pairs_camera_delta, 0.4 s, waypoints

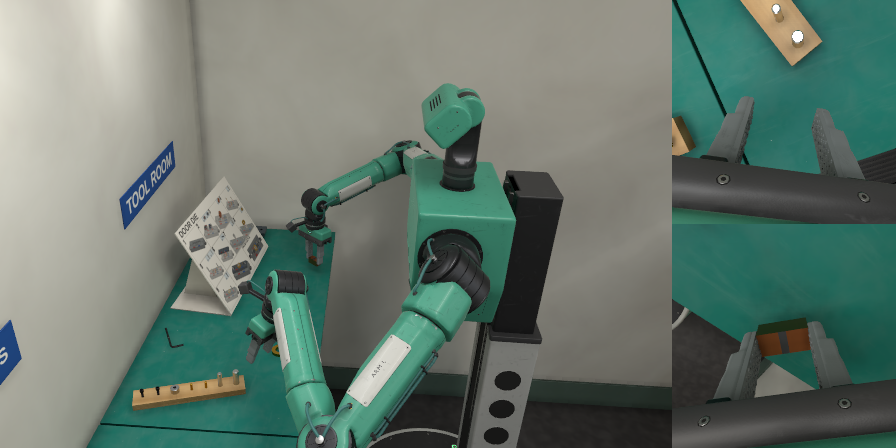R -71 113 1971, -2 88 47, -71 -34 61, 39. L -181 302 1390, -35 79 50, 57 -25 79, 49. Base. Camera 1071, 3 -89 -46

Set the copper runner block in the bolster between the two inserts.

R: position x=-51 y=+31 z=-132 rotation rx=+0.6 ry=-23.0 rz=-12.3 grip=-10 | L: position x=+0 y=+0 z=+0 | base forward=+0 left=+0 turn_left=+0.0
